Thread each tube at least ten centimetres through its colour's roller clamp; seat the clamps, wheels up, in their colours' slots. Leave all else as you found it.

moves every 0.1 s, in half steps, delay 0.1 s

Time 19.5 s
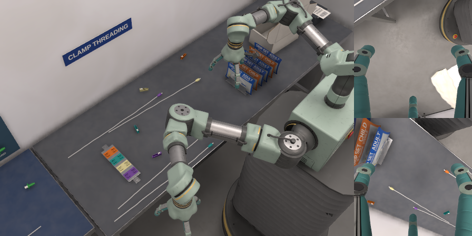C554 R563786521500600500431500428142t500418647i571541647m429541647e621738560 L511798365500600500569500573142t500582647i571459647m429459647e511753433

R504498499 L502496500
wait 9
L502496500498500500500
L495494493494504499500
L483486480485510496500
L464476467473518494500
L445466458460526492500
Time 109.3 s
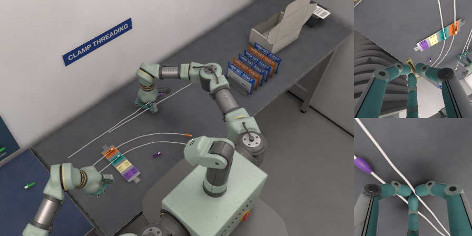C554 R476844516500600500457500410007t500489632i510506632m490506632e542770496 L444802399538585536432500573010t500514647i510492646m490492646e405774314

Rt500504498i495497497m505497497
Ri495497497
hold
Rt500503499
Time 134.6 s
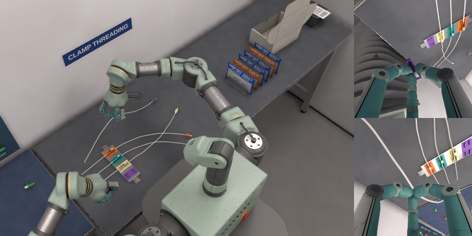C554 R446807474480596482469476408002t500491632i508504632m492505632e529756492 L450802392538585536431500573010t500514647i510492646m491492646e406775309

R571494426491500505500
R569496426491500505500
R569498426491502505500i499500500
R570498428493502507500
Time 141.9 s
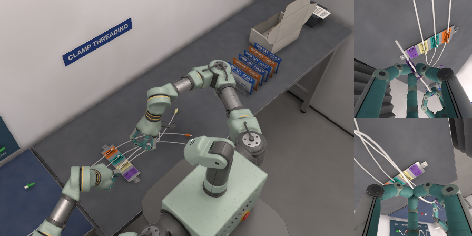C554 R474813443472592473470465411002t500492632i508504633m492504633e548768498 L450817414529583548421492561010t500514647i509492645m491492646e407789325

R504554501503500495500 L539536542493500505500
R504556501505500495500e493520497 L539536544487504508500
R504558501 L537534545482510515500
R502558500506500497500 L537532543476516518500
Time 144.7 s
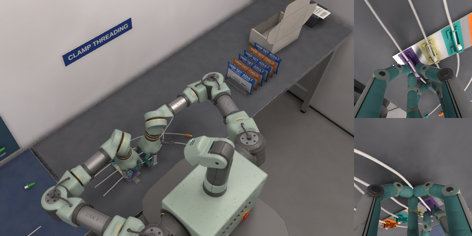C554 R475842444479596480467474409002t500492632i508504633m492504633e545781495 L462835430509599508431500572009t500514647i509493645m490492646e414782370

hold
hold
hold
hold
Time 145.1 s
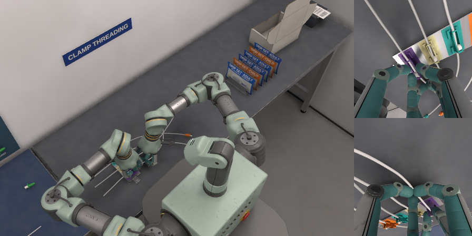C554 R475842444479596480467474409002t500492632i508504633m492504633e545781495 L462835430509599508431500572009t500514647i509493645m490492646e414782370

hold
hold
L501502496500500502500
Rt500498500i501501500m499501500 L501506496
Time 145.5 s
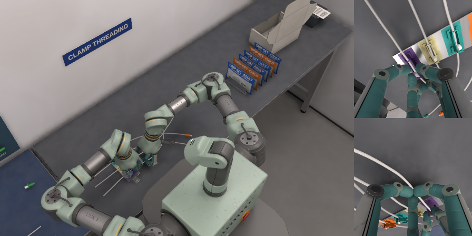C554 R475842444479596480467474409002t500492632i508504633m492504633e545781495 L462835430509599508431500572009t500514647i509493645m490492646e414782370

Rt500496500i503502500m497502500 L501510494498500502500
Rt500494500i504503500m495503500 L499510496
L497506494496500503500
L497502494497500505500
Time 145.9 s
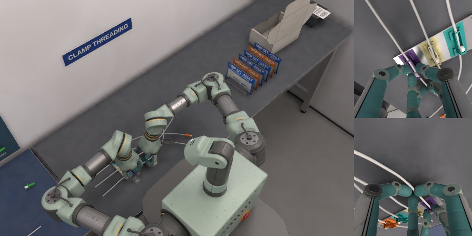C554 R475842444479596480467474409008t500488632i510506633m490506633e545781495 L462837430508599508431500572009t500514647i509493645m490492646e414782370

L499500496491500509500
Ri501500500 L502500498488500514500
L502500500488500512500
hold
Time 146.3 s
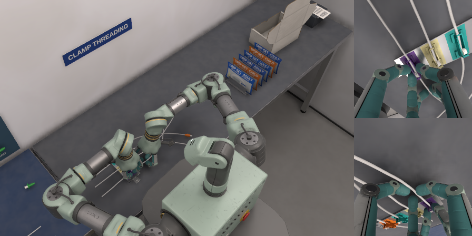C554 R475842444479596480467474409013t500485632i512507633m487507633e545781495 L462838429502600502431500572009t500514647i509493645m490492646e416779374

L500498498498500502500
hold
hold
Lt500496498i500502500
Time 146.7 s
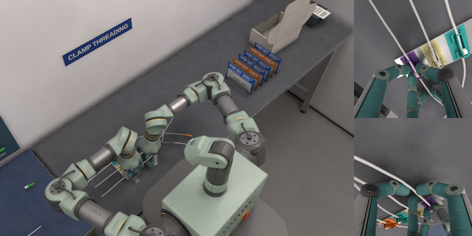C554 R475842444479596480467474409013t500485632i513507633m487507633e545781495 L462838429501600501431500572009t500514647i509492645m490492646e416779375

Lt500499500i500501500m500501500
Lt500501500i501500500m499500500
Lt500502500i502499500m498499500
Lt500503499i504498500m497498500
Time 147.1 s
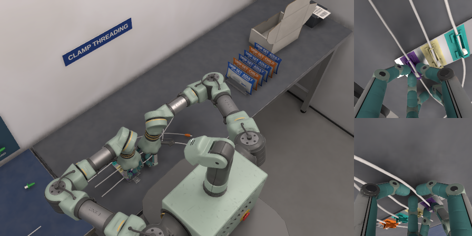C554 R475842444479596480467474409013t500485632i513507633m487507633e545781495 L461838429500600501431500572011t500516648i509492645m490492646e416779375

Lt500504499i505498500m496497500
Li506498501m494497501
L502498498i505499501m495499501
Li505499501m495500501
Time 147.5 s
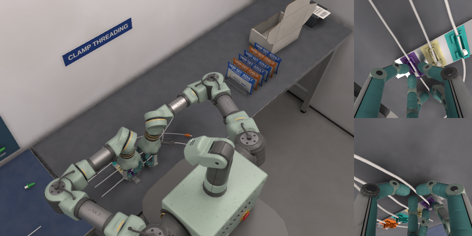C554 R475842444479596480467474409013t500485632i513507633m487507633e545781495 L461838429500600501431500572019t500519647i513490645m487490645e416779375

Li504499501m496500501
Li504499501m496499501
hold
Li504499502m497499501
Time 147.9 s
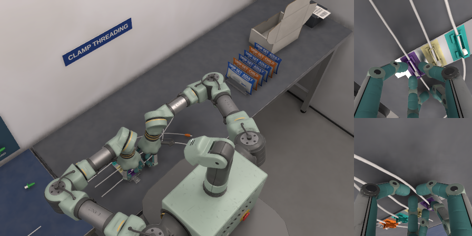C554 R475842444479596480467474409013t500485632i513507633m487507633e545781495 L461838429500600501431500572023t500520647i517490646m483490646e416779375

hold
R502496498 L500498498
R509488507 L500486498
R519478519 L499472496
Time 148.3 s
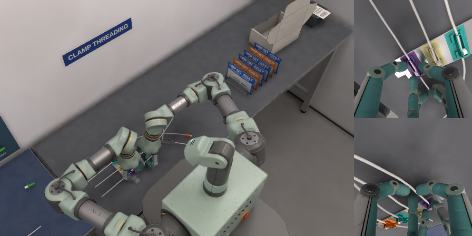C554 R475842444479596480467474409013t500485632i513507633m487507633e545781495 L462838429500600501431500572025t500520647i518490646m481490647e416779375

R534462535 L498450488i501500500m502501500
R548450547 L496434474i498501500
R559440552 L490426449i497501499
R566432546 L482426426
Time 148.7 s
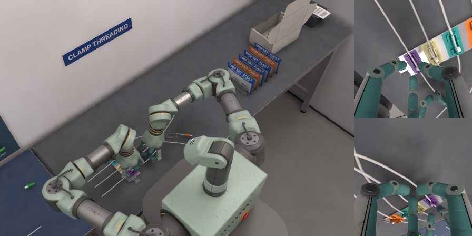C554 R480837449478596480467474409013t500485632i513507633m487507633e552777498 L461831428500600501431500572026t500520647i520490647m482490647e415774374

R572422523e575446513 L476430411m501500500
R578412496 L476434409
R577412478 L477444419
R570422471 L483454432
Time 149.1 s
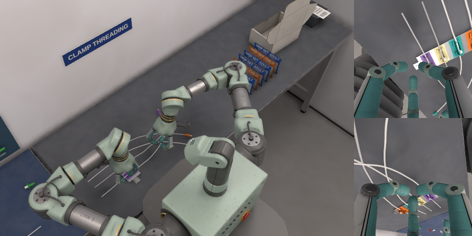C554 R494822454478596480467474409013t500485632i513507633m487507633e569766500 L457817412500600501431499572024t500520647i517490647m483490647e408765360

R555440473 L488466451
R537458480 L493476469
R520478489 L495486483
hold
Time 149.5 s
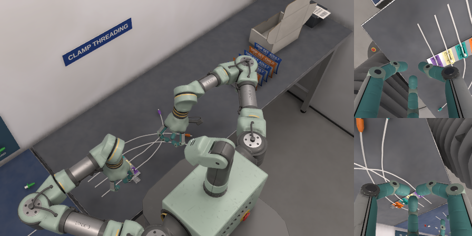C554 R503812450478596480467474409013t500485632i513507633m487507633e574762500 L455812404500600501431500572024t500520647i517490647m483490647e406762354

R502496498
hold
hold
hold
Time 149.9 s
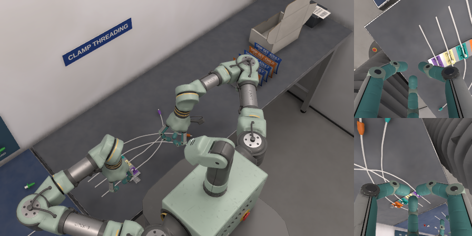C554 R503812450479596480467474409013t500485632i513507633m487507633e574762500 L454811404500600501431500572024t500520647i517490647m483490647e406761354

hold
R502498498
hold
hold
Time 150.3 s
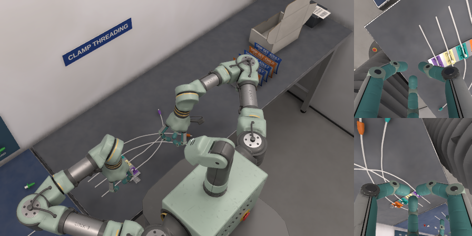C554 R503812450479596480467474409013t500485632i513507633m487507633e574762500 L454812404500600501431500572024t500520647i517490647m483490647e406761354

hold
hold
hold
hold
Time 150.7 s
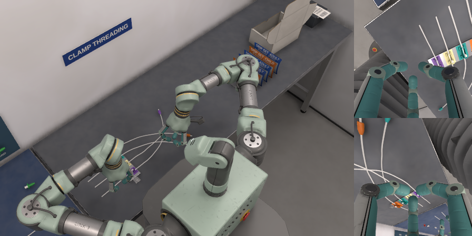C554 R503812450479596480467474409013t500485632i513507633m487507633e574762500 L454812404500600501431500572024t500520647i517490647m483490647e406761354

hold
hold
hold
hold
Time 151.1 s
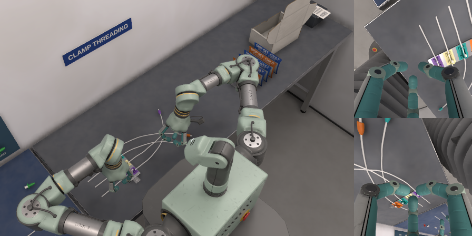C554 R503812450479596480467474409013t500485632i513507633m487507633e574762500 L454812404500600501431500572024t500520647i517490647m483490647e406761354

done
